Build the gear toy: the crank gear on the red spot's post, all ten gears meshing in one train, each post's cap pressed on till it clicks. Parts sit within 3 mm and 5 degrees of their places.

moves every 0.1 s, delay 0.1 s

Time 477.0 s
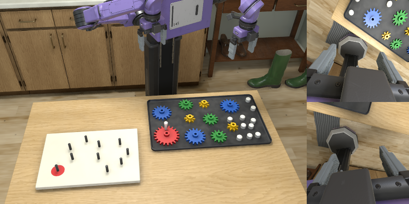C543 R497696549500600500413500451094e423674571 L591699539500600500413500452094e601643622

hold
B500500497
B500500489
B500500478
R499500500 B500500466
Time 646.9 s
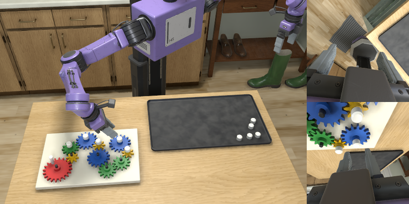C543 R467735460543588518462500592033e415703527 L641699553500600500425500433094e611637631

R570501509497483506500
R570501508496483506500
R570501507496483506500
R570500507495483506500
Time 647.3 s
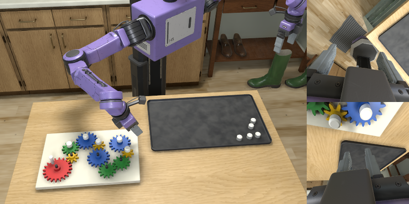C543 R489735463533592522445500583033e421695518 L641699553500600500425500433094e611637631

R570500507495483505500
R570500507495483505500
R570500507495483504500
R570501506495483505500
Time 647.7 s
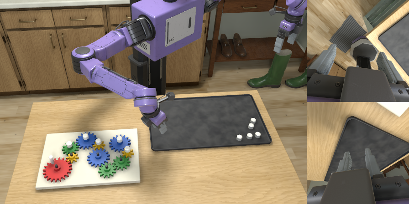C543 R512736465522595523430499571033e435684507 L641699553500600500425500433094e611637631

R571501506494483504500
R571500506494483504500
R571500506493483503500
R571500506493483503500
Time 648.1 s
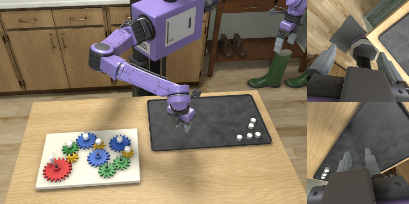C543 R535736468513597520417499556033e455675499 L641699553500600500425500433094e611637631

R571500505493483503500
R572500505493483503500e573494497
R572500505492483502500e573500501
R572500505492483502500e573504507
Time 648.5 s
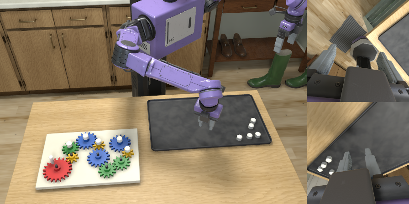C543 R558736470505599515408499539033e479672497 L641699553500600500425500433094e611637631

R571503505492483501500e574508512
R570509505492482501500e575514518
R563519504492482501500
R549531502492482501500
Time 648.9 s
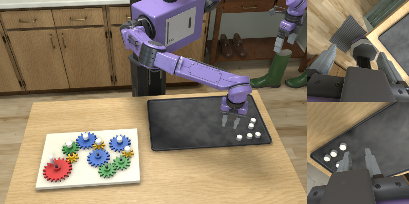C543 R580739472501600508402499520033e504676503 L641699553500600500425500433094e611637631

R532537501492485500500
R517535499494489500500 L499500500
R507525498495493499500
hold
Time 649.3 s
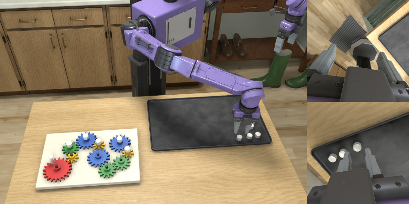C543 R588750472499600501400499506033e513682506 L641699553500600500425500433094e611637631

R500505499
hold
hold
hold
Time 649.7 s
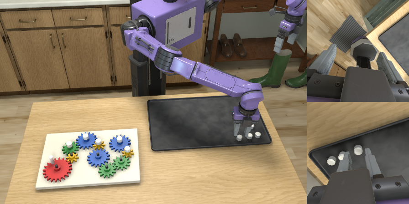C543 R589751472500600500400500505033e513682506 L641699553500600500425500433094e611637631

R500503500
R499507500
R499513500
R499516500
R500515500
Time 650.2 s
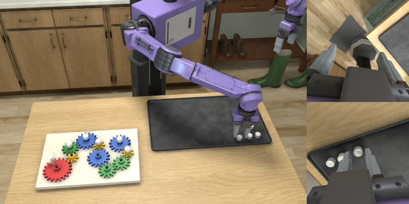C543 R588754472500600500400500505033e513684506 L641699553500600500425500433094e611637631

R500513500
hold
hold
hold
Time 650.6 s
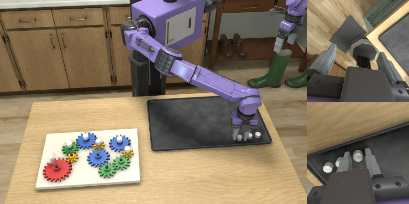C543 R588758472500600500400500505033e513685506 L641699553500600500425500433094e611637631

R500500500500500500467
hold
hold
hold
R500498500
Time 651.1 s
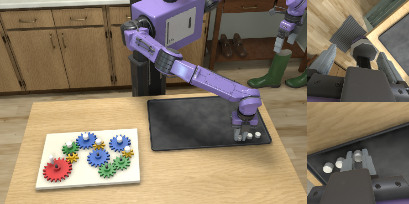C543 R588758472500600500400500505021e514685506 L641699553500600500425500433094e611637631

R500492500e497499499
R499483500e496494498
R496468499e492488496
R491455498e487479495
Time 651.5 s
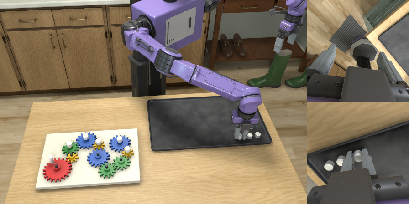C543 R588753472500600500400500505021e512684506 L641699553500600500425500433094e611637631

R477450496e473472490
R463453493
R447467490
R438480488
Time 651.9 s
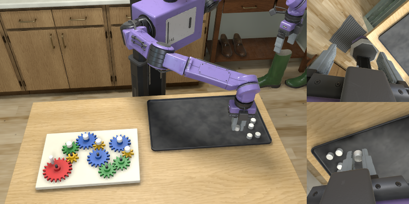C543 R579738470501600499400501505021e501674502 L641699553500600500425500433094e611637631

R432492487e435489486
R431497487e435496489
R430500487e436501493
R430500487e437502498
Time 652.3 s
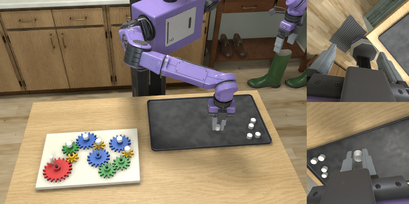C543 R557736465501600499400501505021e479671497 L641699553500600500425500433094e611637631

R430501486e438506502
R430501486e441509505
R430501486e443512508
R430501487
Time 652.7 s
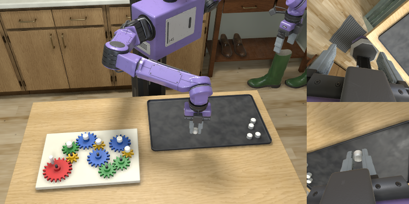C543 R534736460501600499400501505021e459674498 L641699553500600500425500433094e611637631

R430500487
R430501487
R430501487
R430501486
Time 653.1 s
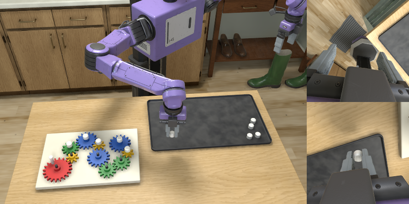C543 R512736455501600499400501505021e442679503 L641699553500600500425500433094e611637631

R430502486
R430501486
R430501487
R430501487
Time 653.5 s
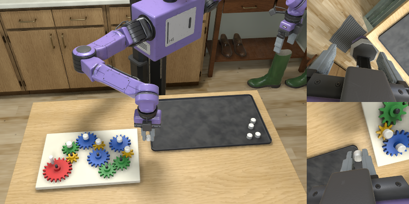C543 R489736450501600499400501505021e429687510 L641699553500600500425500433094e611637631

R430502487
R430502486
R430502486
R431504487
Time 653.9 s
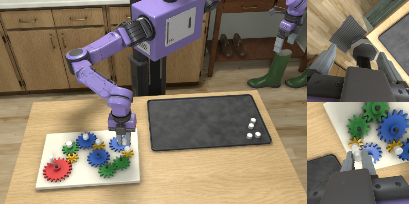C543 R467736446501600499400501505021e422694516 L641699553500600500425500433094e611637631

R437509488
R446514490
R463518493
R479519496e497502503
